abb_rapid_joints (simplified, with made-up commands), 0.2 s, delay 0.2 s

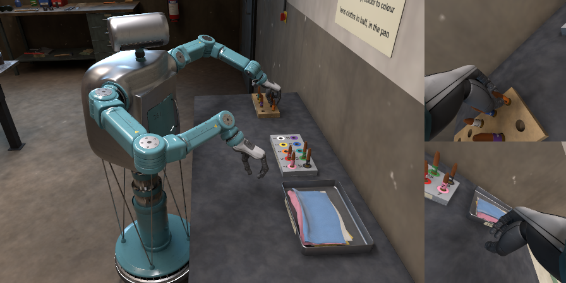R joints 85 33 -85 103 41 -77 73, 571 -115 122, 7 0 -100, 100 0 7, 20, tips 15 29 124, 21 64 125, 4 64 125. L joints 37 90 -50 97 53 -39 53, 468 573 73, 7 4 -100, -91 -41 -8, 2, tips 15 -34 124, 16 -58 125, 7 -44 65. Torso joints 313. Base. Camera 825 -1049 846, -35 78 -52, 92 39 -3
T_ROB_R: MoveAbsJ [85.2,32.9,-84.8,102.6,41.2,-77.1,73.3], v10, fine, tool0;
T_ROB_R: g_MoveTo 20.2;
T_ROB_R: Set_thumb [15.5,28.9,124.2];
T_ROB_R: Set_index [21.1,64.1,125.4];
T_ROB_R: Set_middle [4.2,64.1,125.4];
T_ROB_L: MoveAbsJ [37.3,90.3,-50.1,97.2,53.3,-38.7,53.1], v10, fine, tool0;
T_ROB_L: g_MoveTo 1.5;
T_ROB_L: Set_thumb [15.0,-34.5,123.8];
T_ROB_L: Set_index [15.8,-58.5,125.0];
T_ROB_L: Set_middle [6.9,-43.5,64.6];
Set_torso [312.9];
Set_base [0.0,0.0,0.0];

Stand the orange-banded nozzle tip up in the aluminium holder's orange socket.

T_ROB_R: g_MoveTo 20.5;
T_ROB_R: Set_thumb [15.4,28.8,124.2];
T_ROB_R: Set_middle [4.1,64.3,125.5];
T_ROB_L: MoveAbsJ [39.1,92.7,-47.8,99.3,57.6,-41.9,50.1], v100, fine, tool0;
T_ROB_L: g_MoveTo 0.0;
T_ROB_L: Set_thumb [16.3,-48.3,119.3];
T_ROB_L: Set_index [17.8,-45.4,120.4];
T_ROB_L: Set_middle [6.9,-44.6,63.0];
